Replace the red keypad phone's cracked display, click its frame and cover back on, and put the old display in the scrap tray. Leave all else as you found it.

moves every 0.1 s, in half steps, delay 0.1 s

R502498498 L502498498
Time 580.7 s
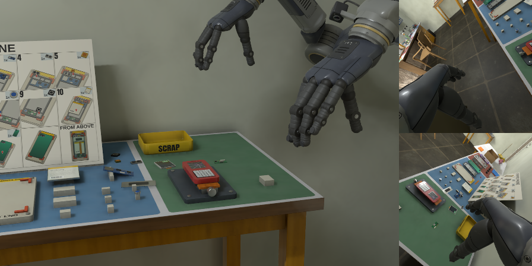C515 R515540547500600500411500455096t515488623i521606624m504606625r487607622l472604602e583537600 L548552445500600500589500545096t515512623i521394624m504394625r487393622l472396602e616553489

Lm500502500
Li498500500m500519499r500511501l500502501
Li496500500m500544485r500542494l502524507
Li495500500m501554462r502563467l506554496
Lm502540457r503549448l507560468
Li498500500m502516470r502522458l505537455
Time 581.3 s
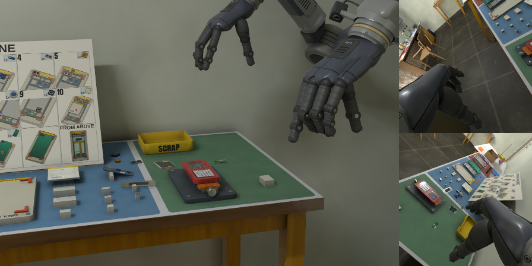C515 R515540547500600500411500455096t515488623i521606624m504606625r487607622l472604602e582537600 L548552445500600500589500545076t515512623i517395624m505448598r489451601l476439605e616553488

Lm501504488r501503481l501510466
Lm500501494l500500486
Lm500500495r500500498l500498495
Rm500498500 Lm500500497r500499495l501499497
Ri498500500m500481499r500489501l500498501 Lr500499496
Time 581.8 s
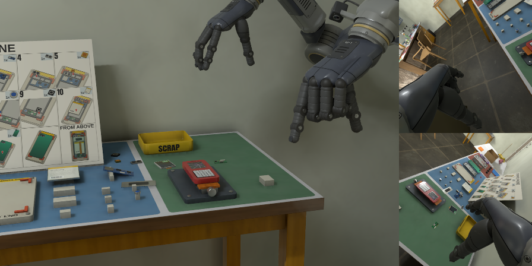C515 R515540547500600500411500455096t515488623i521606624m504606625r487607622l472604602e582537600 L548552445500600500589500545072t515512623i515394624m506456575r490460570l479461561e616553488

Ri496500500m500456485r500458494l502476507 Lr500500498l500500499
Ri495500500m502446462r502437467l506446496
Rm502460457r503451448l507440468
Ri498500500m502484470l505463455
Rl501490466
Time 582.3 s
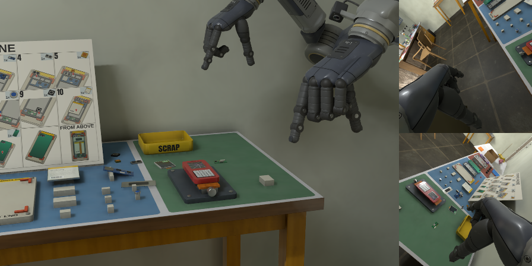C515 R515540547500600500411500455072t515488623i516604624m506545585r490540580l478541585e582537600 L548552445500600500589500545072t515512623i515394624m506456575r490460567l479461560e616553488

Rm500499494l500500486
Rt500501500i500499500m500500496r500500495l500501494 Lt500499500i500501500
R498500491500498500500t500509501i500491501m500500497 L494504499t500491502i500509502
R489504477500492500500t500514501i500488501 L480510500500498500500t500488501i500512501
R477510456500488500500t500514499i500485495 L460518497500494500500t500486499i500515496
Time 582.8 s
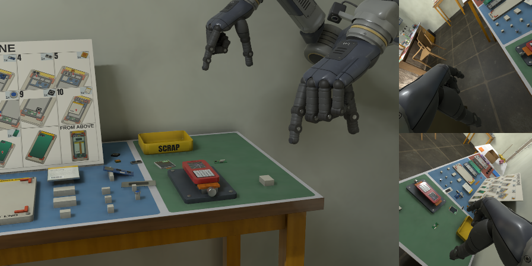C515 R515540545500600500412500453063t515494624i515599625m506544575r490540567l479539560e582537599 L546553445500600499589500545064t515507624i515400625m506456575r490460567l479461560e616553488

R466514441500484500500t500512493i500486489 L441524497500492502500t500489495i500512492
R460516430500478502500t500513485i500487483 L429530496502492502500t500490490
R456518420500476502500t501514491i500493498m500500499l500500499e445496463 L423534497502492500500t500496494i500504494
R453520416500476502500t501520495i502483496m500500497r500501498l500500498e444492459 L421540497500492502500t500497494
R453520416500476502500t500501494i500500496m500499500r500501500l501500500 L421546497500490502500t500496499i500504499m500500499r500500499l500500499
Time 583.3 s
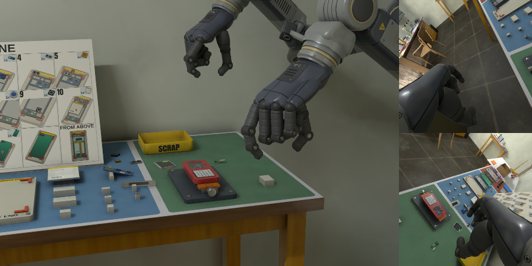C515 R503545527500600500422500437029t516517613i515578614m506544574r490540566l478539559e569537592 L527561444501600500585499552039t515491616i516417616m506456575r490460567l479461560e610552484

R453520418500476500500t500508495i501491494m500500499r500500499l501500499 L437550498502490502500t498499498i499500499
R453518418500476500500t500493496i499507497m500500501r500500501l500500501 L459552499502492502500t500500499
R455518416500474502500t500494499i499506499m500500501 L480548498500496502500i500498499
R455518416500474502500e453490436 L496536499500498502500m500500501l500500501e505512497
R453520418500476502500e454486430 L502522498e505506503
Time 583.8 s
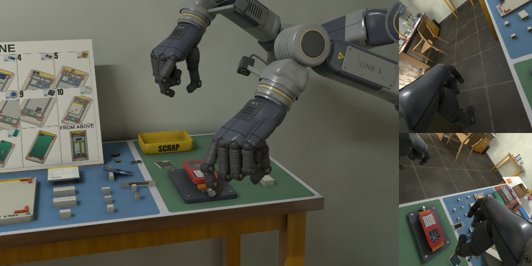C515 R489551503501600500440501420027t516518608i516577608m506543574r490540566l479539559e553535576 L514575444500600500582500557037t515489614i515417614m506456574r490460566l478461559e606552478

R453518418500476502500e458486423 Le502502500
R453522418500476502500e462486416
R452526420500476502500
R462536432500478502500
R476546454500482502500
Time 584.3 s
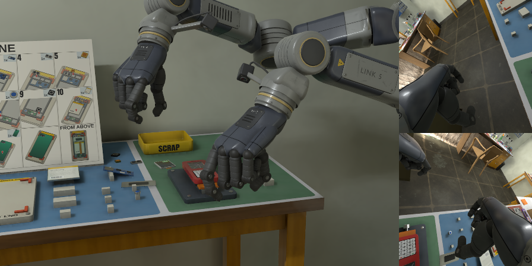C515 R475558481501600500460501408030t516516608i516579608m506543574r490540566l478539560e542530553 L514577444500600500582500558038t515489614i515417614m506456575r490460566l478461560e607553478

R487544475500490502500 L504498501
R496536491
R502522498
R504508501500500502500
hold
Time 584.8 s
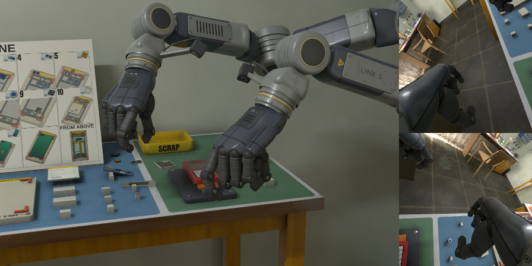C515 R472568476500600500466500406030t516516608i516579608m506543574r490540566l478539560e540533544 L514577444500600500582500558038t515489614i515417614m506456575r490460566l478461560e607553478

hold
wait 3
R506496499 L504496499
hold
hold
hold
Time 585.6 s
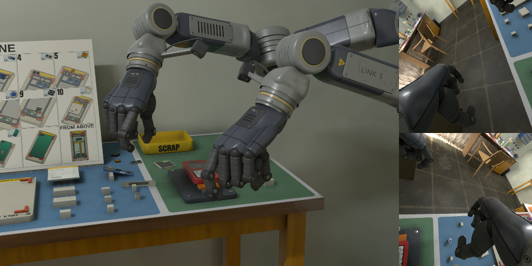C515 R473568476500600500466500406030t516516608i516579608m506543574r490540566l478539560e541534545 L514576444500600500582500558038t515489614i515417614m506456575r490460566l478461560e607553478

B500500495
B501499482
B503497466
B505496451
B505495441
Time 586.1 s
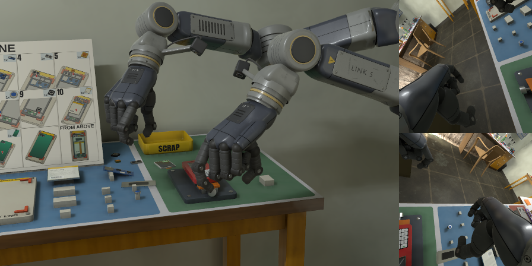C515 R471568490500600501459500409030t516516608i516579608m506543574r490540566l478539560e543534551 L510576454500600500586500551038t515489614i515417614m506456575r490460566l478461560e605553481

R502498500 L502500500 B505495436
B505495437
B505496442
B504497452
B502497466
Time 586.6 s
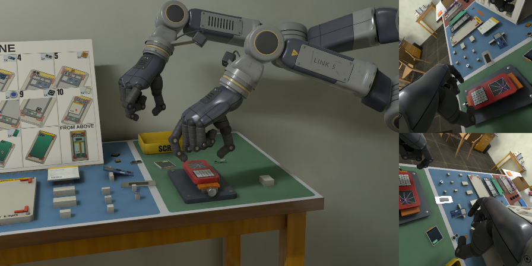C515 R471568534500600500439500421030t516516608i516579608m506543574r490540566l478539560e555534577 L501577491500600500595500530038t515489614i515417614m506456575r490460566l478461560e599553494

B501498483
hold
hold
hold
hold
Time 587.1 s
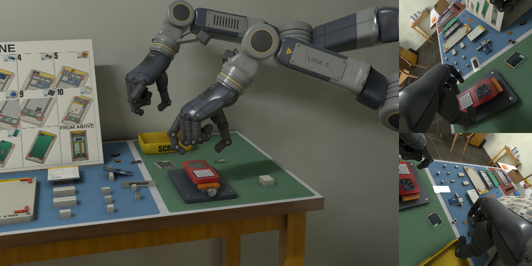C515 R472568543500600500436500423030t516516608i516579608m506543574r490540566l478539560e559534584 L500577498500600500597500526038t515489614i515417614m506456575r490460566l478461560e598553498

hold
L502518500
R503498497 L502538498
L502548498500502500500
L502544498
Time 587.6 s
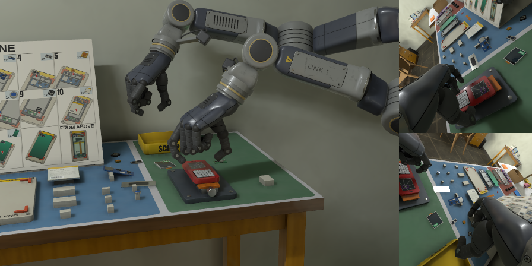C515 R472568543500600500436500423030t516516608i516579608m506543574r490540566l478539560e559534584 L500582498500600500597500525038t515489614i515417614m506456575r490460566l478461560e599555497

L502532498
L502518498
L502508498
hold
hold
